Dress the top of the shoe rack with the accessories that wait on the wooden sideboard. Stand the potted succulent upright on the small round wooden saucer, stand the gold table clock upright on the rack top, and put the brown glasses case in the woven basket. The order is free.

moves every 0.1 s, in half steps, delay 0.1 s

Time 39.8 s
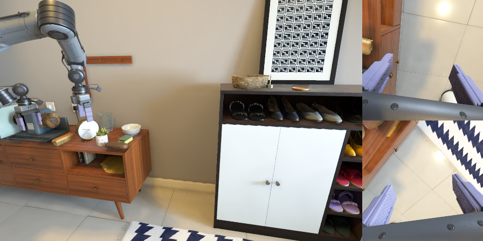C518 R380574483500600508570505428094e406473417 L284595510504600498480499402094e214569460

hold
R500496500 L500496500
R500482500e500482500 L500482500e500482500
R500466500e500466500 L500466500e500464500
R502456501e500456500 L502454501e500456500
R500448500e499452497 L500448500e504458502
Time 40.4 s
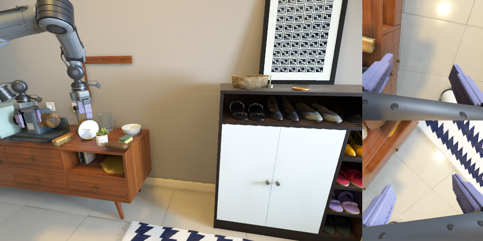C518 R380570483500600508570505428094e406469417 L284591510504600498480499402094e214565460

R500450500e499454497 L500450500e504460502
R500460500e500460500 L500460500e500462500
R500464500e500462500 L500464500e500462500
R500464500e500464500 L500464500e498462499
R500462500e500464500 L500464500e500460500
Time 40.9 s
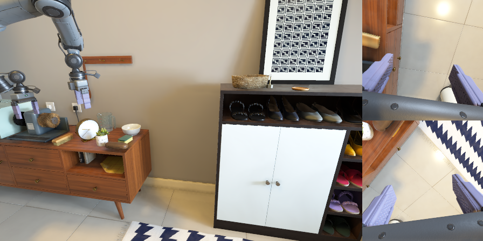C518 R380558483500600508570505428094e406457417 L284578510504600498480499402094e214554460

R500468500e501466503 L500470500e496460498
R500484500e503478504 L500484500e496470498
hold
hold
L500498500
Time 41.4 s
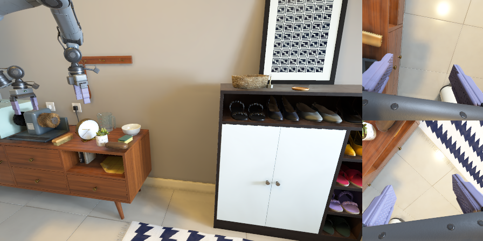C518 R380551483500600508570505428094e406450418 L284572510504600498480499402094e214546460

hold
hold
B502497499
B508489495
B516478490
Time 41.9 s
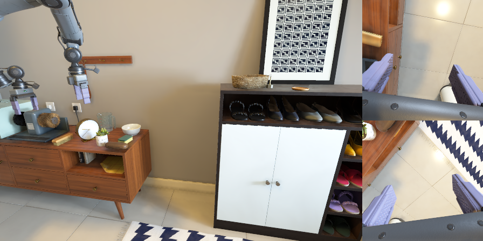C518 R381552483500600508569505428094e407450417 L285572510504600498480498402094e214546460

B524468486
B530460482
B533455480
B535451478
B536451478
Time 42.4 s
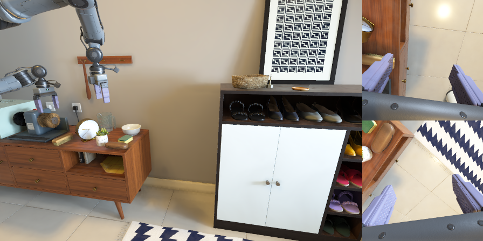C518 R408551486501600508565505424094e426450419 L314572520504600498474499404094e236546472

B535453479
B531457481
B526464484
B520473488
B512483492
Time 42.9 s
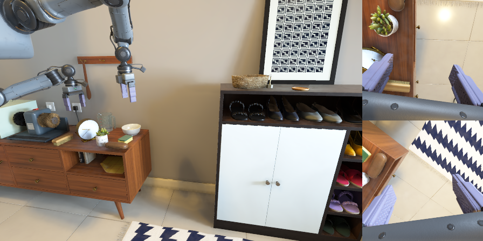C518 R439551487501600508559505419094e453450418 L347572527504600497467499406094e268546487

B505493497
hold
hold
hold
hold
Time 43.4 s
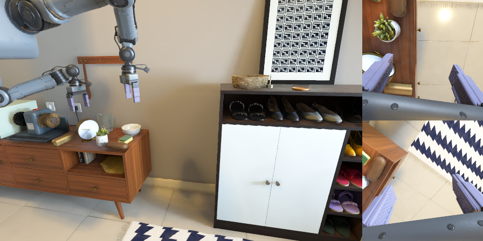C518 R441551487501600508558505419094e457450418 L350572528503600497466499406094e273546489

hold
hold
hold
Le505500491
Le508500484
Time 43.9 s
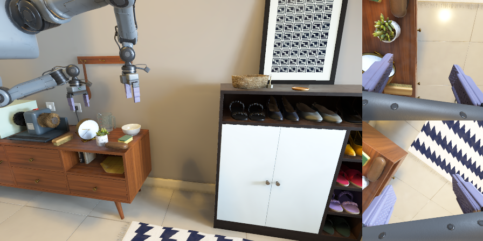C518 R442551487501600508558505419094e457450418 L351572528503600497466499406094e273546489

R500500500 L500500500500500500486e510498481
R495504509501494498500 L495504509501494498500e500500491
R489510521501486498500 L492510520500486496500e488502501
R480518537504478497500 L484514535502480492500
R477524549505470496500 L481518544503474490500
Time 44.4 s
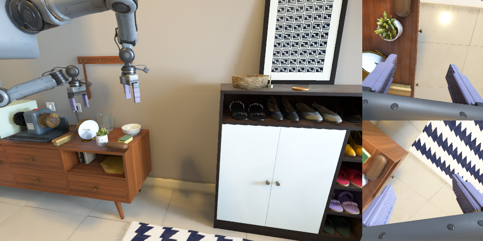C518 R440553491502600508564505423094e458454419 L350573531506600498472500404080e274546486

R473526551505466496500 L478522550503468490500
R469526554505466496500 L478522554504466488500
R467526555505464496500 L478522554504468488500
R465528554505464496500e496566550 L476524553504468488500
R461528552505464496500e497546553 L476524553504466488500
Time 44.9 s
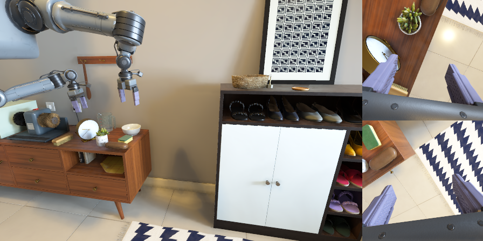C518 R433559504502599513584506446094e459478429 L344579544515599503499503400080e269547485

R460526551505464496500e496536554 L476522553504466488500
R454526548505466496500e495530552 L478520554504466488500
R451526546506466497500e493528548 L476522553504466488500
R446526546507464499500e488534544 L476522553504468488500
R441528543507464499500e485540542 L476522553504468488500
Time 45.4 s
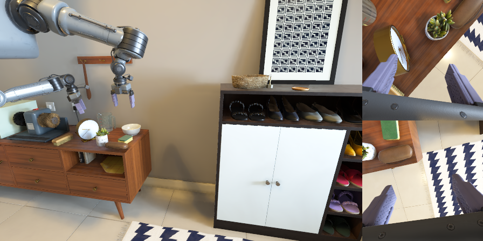C518 R419568519500598519598504481094e458489444 L337586560524596513535504406080e269546482

R436528541507464499500 L478520554504466488500
R431526541507466499500 L478520550504466488500
R428526539507466499500 L482518543504468488500
R428526539507464499500 L484516535503468490500
R430526538507464499500 L483526536504474493500e504500505
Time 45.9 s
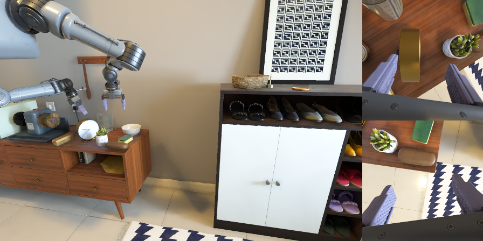C518 R400575530493597524599503516094e452500456 L331591574529593524563501422080e276545479

R432526539507464499500 L478540545503484495500e502502517
R433526541506464501500 L481544540e505500521
R435526542505466503500 L489540526e508498515
R440526541506466506500 L494528511e505500507
R441526539506464506500 Le502500501
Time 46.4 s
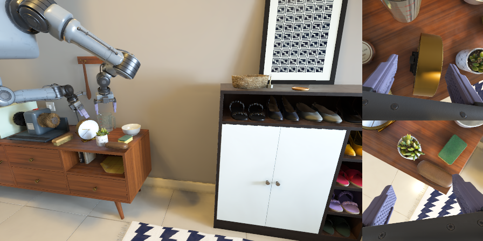C518 R382583542484595525587502549094e443510468 L327602583529591528570500429080e278545483

R442526542505464503500
R444526545507464504500
R450526544507464504500
R454526537505466503500
R458532532505468503500
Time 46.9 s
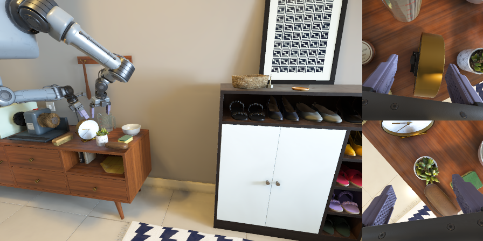C518 R367590553472593523565501576094e434514480 L327602583529591529570500429080e278545483

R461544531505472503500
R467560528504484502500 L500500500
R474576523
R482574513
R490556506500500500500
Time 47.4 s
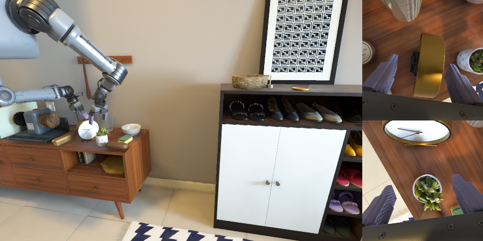C518 R357606561467592520551500586094e422519489 L327602583529591529570500429080e278545483

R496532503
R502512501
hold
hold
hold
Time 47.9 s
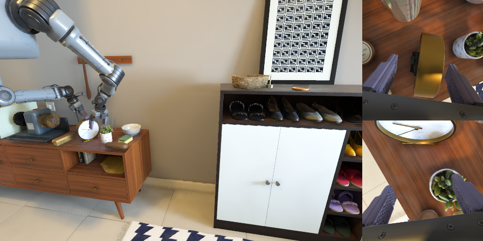C518 R357612561467592520551500586094e418521490 L327602583529591529570500429080e278545483

R510490515 L514508494500496500500
R523486526501498503500 L524520488500494500500
R531494535 L520534492
R533512531 L508544497
R518526521 L498544499
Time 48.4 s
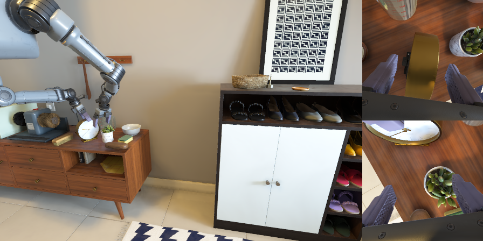C518 R361611566466592520551500586094e418519492 L331607581528591529572500431080e278545483

R507540508 L498538499
R502546501 L498522499
R500546500 L500506500
R500546500
R501562485
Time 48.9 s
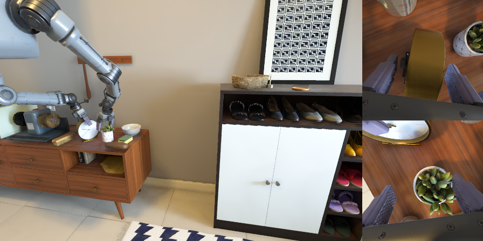C518 R364619572465591523551497586094e413520495 L331614582529591530572500431080e279545484

R499574468
R498584452483498498500
R498580440
R491506482497500501500 L493506483
hold
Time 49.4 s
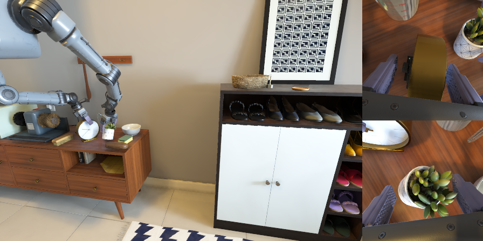C518 R367622580467589532552488585094e411521495 L331614584529591530572500431080e280545484

R488506489
hold
hold
hold
hold
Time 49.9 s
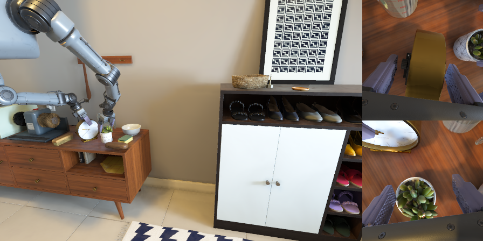C518 R364622577466589531551490585094e411521495 L331614582529591530572500431080e279545484

R503498495496500500500
R505494496494500499500
R504494493492500498500
R502496488491500500500
R502496488491500500500
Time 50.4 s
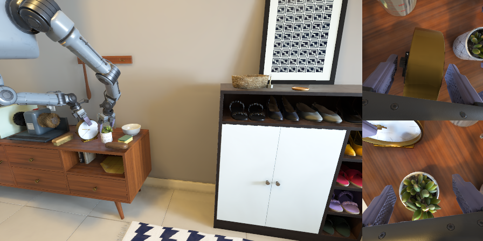C518 R364621574466591526551495586094e411520496 L331615581528591529572500431080e280545484

R503494490491500500500
R502494492491500500500
R502496492491500500500
R501498494
hold
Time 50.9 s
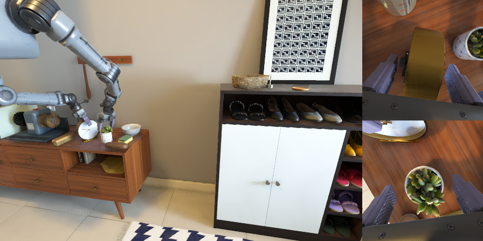C518 R365620572466592519551501586094e411518498 L331615581528591529572500431080e280545484

hold
R500500500
R499502502
R496510503
R494518506503502499500
R495524504
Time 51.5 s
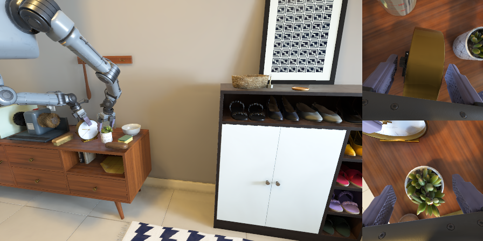C518 R365621572466592518551502586094e410519499 L331615581528591529572500431080e280545484

R497526501
R499526502
R500528500
R500526500
R500524500
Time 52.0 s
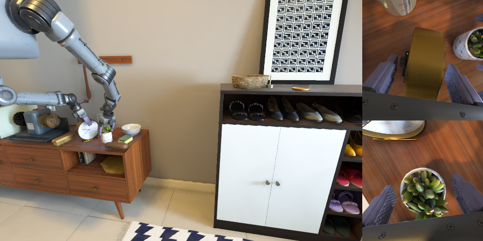C518 R364628573467592520552500585094e403520500 L331615581528591529572500431080e279545484

R500514500
hold
hold
R500500500500500500460 L500500500500500500460
R500500500500500500460 L500500500500500500460
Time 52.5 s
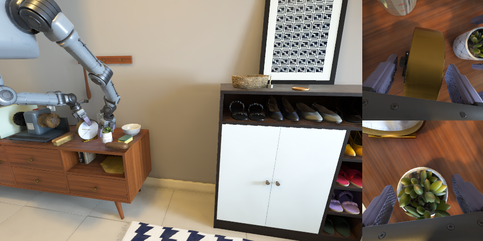C518 R364631573467592520552500585094e400521501 L331615581528591529572500431080e279545484

R500500500500500500460 L500500500500500500460
R500500500500500500460
R500500500500500500460 L500500500500500500460
R500500500500500500490 L500500500500500500460
R500500500500500500490 L500500500500500500490
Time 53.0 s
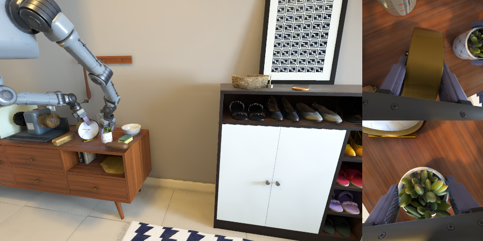C518 R364631573467592520552500585074e400521501 L331615581528591529572500431048e280545484

R500500500500500500490 L500500500500500500490
R500496500 L499498502500500500490
R500476500 L499486502
R501450503 L500468500
R503422504 L504450502
R505402503 L503440504
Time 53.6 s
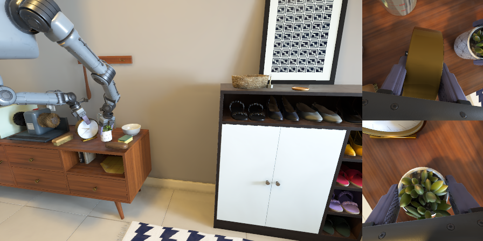C518 R364626572467592520552500585074e406520500 L330612581528591529572500431048e279545483

R515394501e565474480 L501428503
R524398497 L499422502
R537406495500504500500 L502424501
R547416493500512500500 L504424502
R554430492500522500500 L506422506
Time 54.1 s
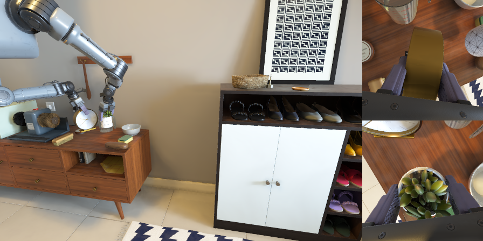C518 R369599571468592521553500585074e424512494 L330593581528591529572500431048e277545483

R560438493500530500500 L507422508
R571438490499532502500 L511422510
R582436487500532500500 L516424513
R586436487500530500500 L521426516500504500500
R584436486500530500500 L525428518500508500500
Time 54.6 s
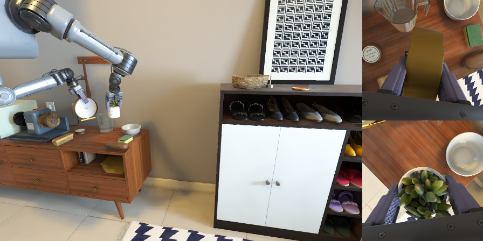C518 R387581568474592528574500567074e438506483 L333572582528591529572500431048e274545491

R584434486500530500500 L527430521501508498500
R586434487500530500500 L532432521503510499500
R587434485500530500500 L535434523502510501500
R585434484500530500500 L536434526500508500500
R585434484500528500500 L535434528501508498500
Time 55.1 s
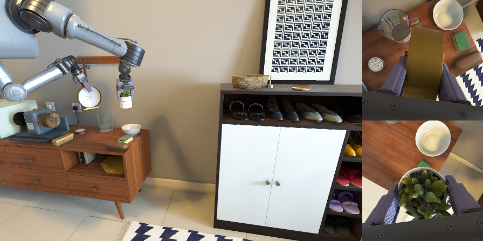C518 R411563563483592535590500543074e450496472 L341554588530591527566500425048e280542505

R587434485500528500500 L536436526501508498500
R587436485500530500500e526452468 L537436524500508500500
R587436485501530498500e524446472 L534436525502508501500
R587434485501530498500e522444471 L534436525503508499500
R586434482500530500500e518442474 L534436525501508498500
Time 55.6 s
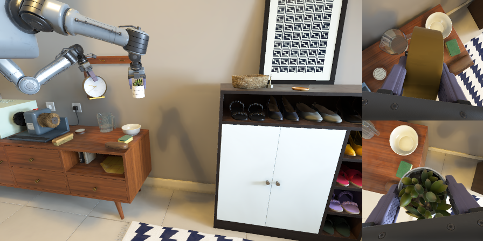C518 R435545559494592538599500516074e457484462 L350536594532591524560500420048e290534518

R586434482500530500500e515446476 L536436526500508500500
R585434484500530500500e512446477 L536434526500508500500
R585434484500530500500e508452484 L536434526501508498500
R588432483500530500500e507450483 L535434523501510498500
R586434482501530498500e506450489 L535438523502510501500
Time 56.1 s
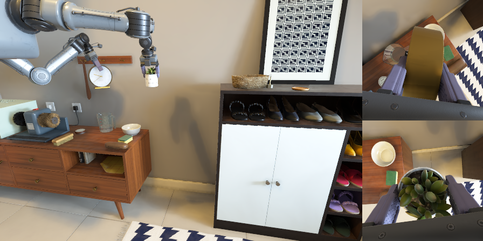C518 R459527554505592538599500487074e461469456 L360519601535591522553500415048e301522529

R587434480499530497500e502450492 L534438525502508501500e517468518
R581438484500528500500e499452497 L532444521501506498500e525450529
R574440485500526500500e498458499 L525452518498506499500
R558452488501520498500e497460501 L519460515
R542468493501514498500e497472501 L513474509500502500500
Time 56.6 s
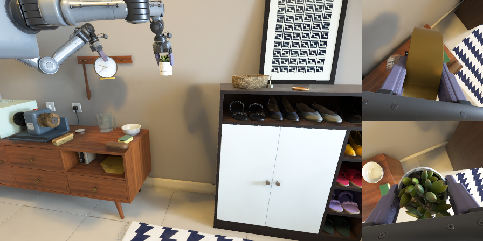C518 R482510549515592535592500460074e462456454 L369504607536591519547500412048e309508538

R521482495 L507486504
L503492504
hold
hold
R502496501
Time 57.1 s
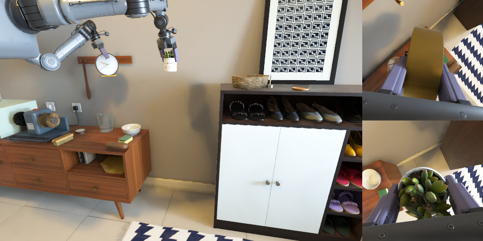C518 R487506548518592535589500455074e461452454 L371501608536591518546500411048e311505539

hold
hold
L501496503
hold
hold
hold
